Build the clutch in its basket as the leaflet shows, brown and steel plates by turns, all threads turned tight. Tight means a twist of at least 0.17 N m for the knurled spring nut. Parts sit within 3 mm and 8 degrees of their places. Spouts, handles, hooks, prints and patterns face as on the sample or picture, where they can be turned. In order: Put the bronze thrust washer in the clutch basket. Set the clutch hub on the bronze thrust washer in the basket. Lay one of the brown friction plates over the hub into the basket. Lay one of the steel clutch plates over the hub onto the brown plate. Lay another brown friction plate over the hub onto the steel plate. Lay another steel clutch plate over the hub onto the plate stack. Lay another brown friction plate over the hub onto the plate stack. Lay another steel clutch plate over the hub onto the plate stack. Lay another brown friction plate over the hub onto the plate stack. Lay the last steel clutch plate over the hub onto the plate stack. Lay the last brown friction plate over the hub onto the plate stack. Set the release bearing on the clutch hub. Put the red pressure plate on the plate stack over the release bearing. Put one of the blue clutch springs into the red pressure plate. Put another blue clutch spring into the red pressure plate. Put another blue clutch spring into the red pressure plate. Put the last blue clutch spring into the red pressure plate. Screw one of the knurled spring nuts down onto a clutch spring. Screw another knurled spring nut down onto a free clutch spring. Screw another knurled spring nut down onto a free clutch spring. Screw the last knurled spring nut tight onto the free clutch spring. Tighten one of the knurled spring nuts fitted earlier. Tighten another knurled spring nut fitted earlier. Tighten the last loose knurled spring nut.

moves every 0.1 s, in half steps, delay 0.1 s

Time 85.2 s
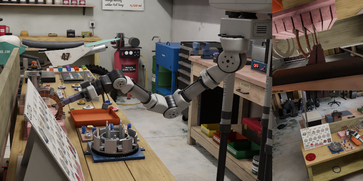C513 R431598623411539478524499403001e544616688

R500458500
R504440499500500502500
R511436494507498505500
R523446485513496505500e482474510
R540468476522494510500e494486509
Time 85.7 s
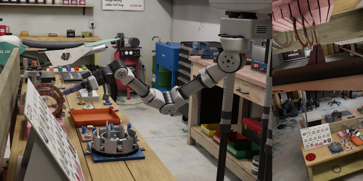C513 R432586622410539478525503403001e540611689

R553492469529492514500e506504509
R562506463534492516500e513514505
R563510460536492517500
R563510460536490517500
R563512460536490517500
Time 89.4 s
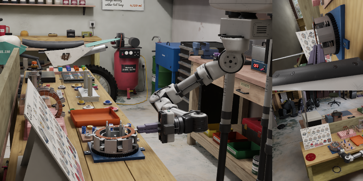C513 R505609577403506476506600501001e533606677

R500524500
R500518500
R500512500
hold
hold
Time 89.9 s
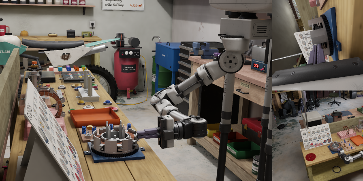C513 R504614577403506476506600501001e534608678

hold
R500500500498500500510
R500500500498500500506
hold
hold
hold
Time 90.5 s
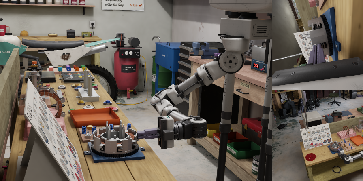C513 R504614577403506476506600500005e534608678

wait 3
R504500501
R509498502
R517498505
R526492507
R531476512
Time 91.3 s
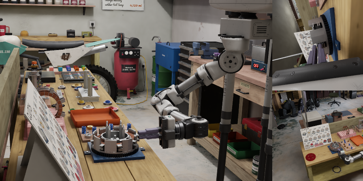C513 R506614578403506476506600500005e534608678

R530454516e516518509
R517428523e530530516
R500416529498502498511e532532518
R477428539489506494500
R457454552480508490500
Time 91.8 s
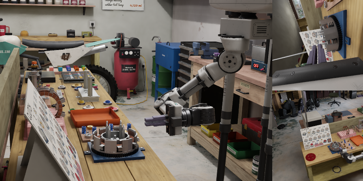C513 R511601582403507476507600500005e539613680

R441476561473510487500
R434490565470512484500
R430496565468512482500
R428498568468512482500
R428498568468512482500
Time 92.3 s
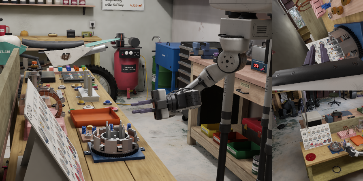C513 R497594597402514483518595476016e546616692

R430498567467512480500
R430498565467512480500e530508527
R430498567468512482500e525506521
R430498567468512482500e520504516
R432498565468512482500e515506511
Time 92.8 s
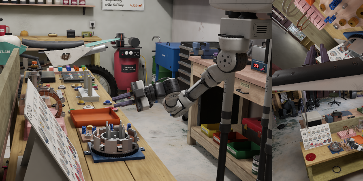C513 R479594614404526487529581448016e554618700

R432496565466512483500e508500509
R432496565468512482500
R430496567468512482500
R430496565468512482500
R430498565468512482500
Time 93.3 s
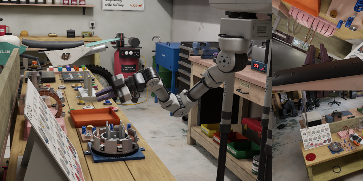C513 R461593630408538488533557425016e556618703

R431498563468512482500e483478508
R431496563468512482500e480474510
R431496563468512482500e475472509
R431496563467512480500e475472507
R431496563468512482500e473468506
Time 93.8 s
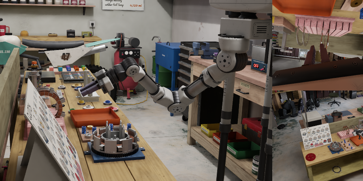C513 R443593647414549485531528409016e551613705

R434498556470512484500e472468504
R436506548474510485500
R440512527482506491500
R449520510491504496500
R465522497
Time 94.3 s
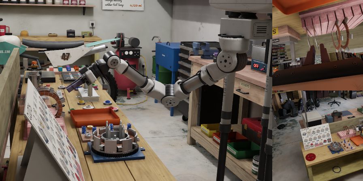C513 R427593659420556480525501403016e544606705

R477516497
R489508498500500500500
hold
hold
hold
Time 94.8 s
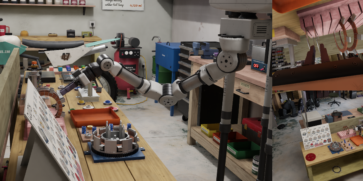C513 R421597659420557480524499403016e542605703

hold
R498502498
R493504497
R489508496
R485510497
R483512495500500502500
R483510495
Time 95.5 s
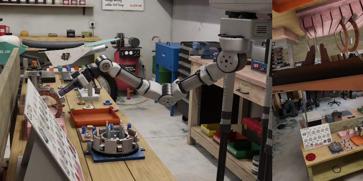C513 R419598659420557480524499403016e541604702

R487510497
R492506500
R498502498
hold
R500500498500500500484
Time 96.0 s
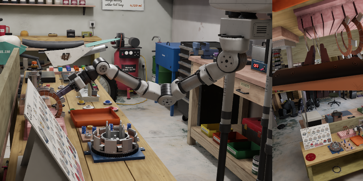C513 R416600658420556480524500403016e540604700

hold
hold
hold
hold
hold
